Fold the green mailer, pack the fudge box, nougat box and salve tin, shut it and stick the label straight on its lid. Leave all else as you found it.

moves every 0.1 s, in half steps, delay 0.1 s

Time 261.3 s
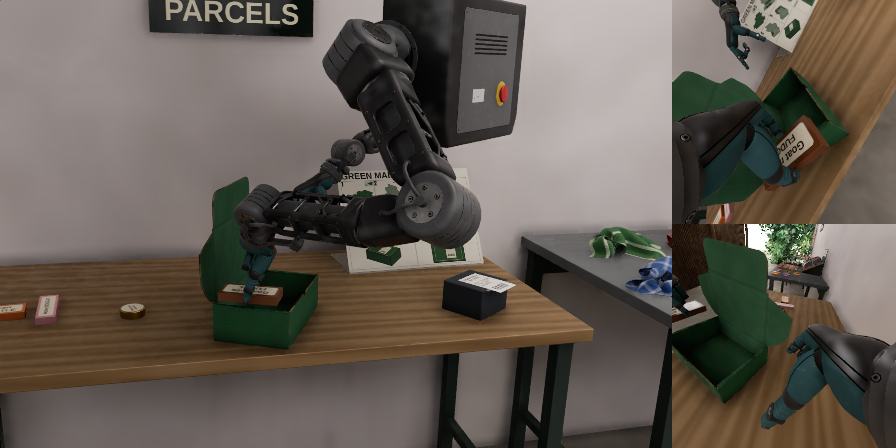C514 R484604652501591458401496490071t515488623i515605624m506544574r490540566e584530714 L462616564470595504487500401034t515488625i514423625m507455563r490457556e540555482

L518500610e466556551
L517500608500504500500e473554559
L519502608502504499500e482554571
L519502609502506499500e467548566
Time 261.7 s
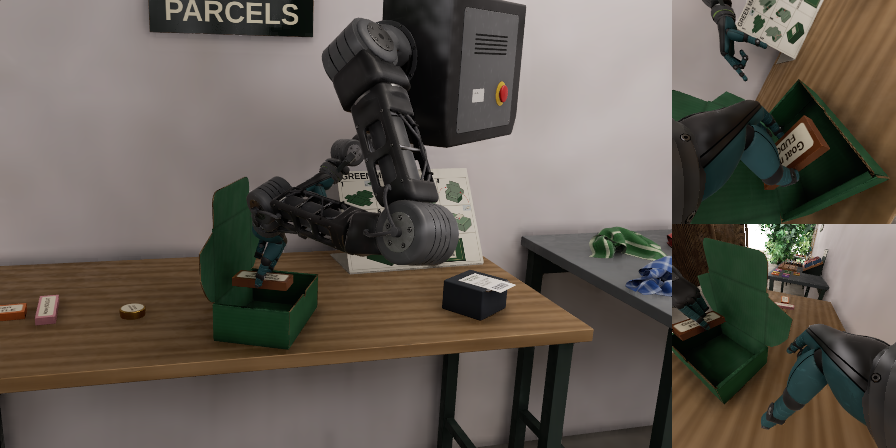C514 R484604652501591458401496490071t515488623i515605624m506544574r490540566e584530714 L466616586471595505483500401033t514487624i515422625m507455563r490457556e534567493

L517502608e454544559
L514500601500504500500e451536554
L511500564e467522534
hold
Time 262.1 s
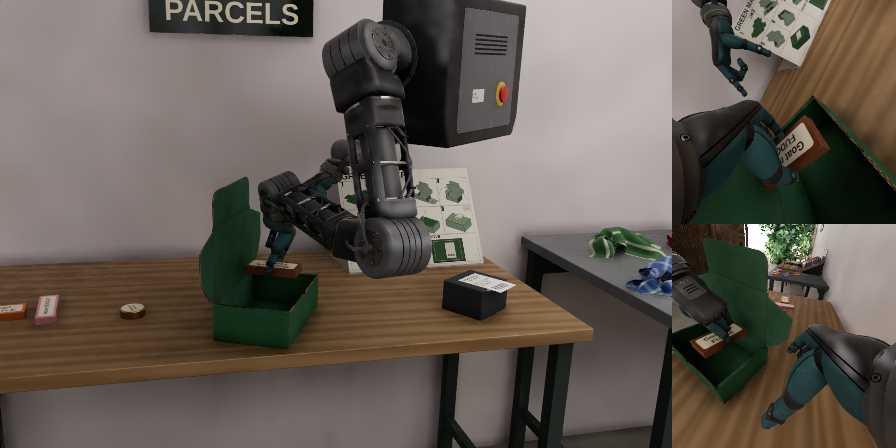C514 R484604652500591458401496490071t515488623i515605624m506544574r490540566e584530714 L469616608471596506480500402033t514487624i515422625m507455563r490457556e526576506

hold
hold
Lt503478497
hold
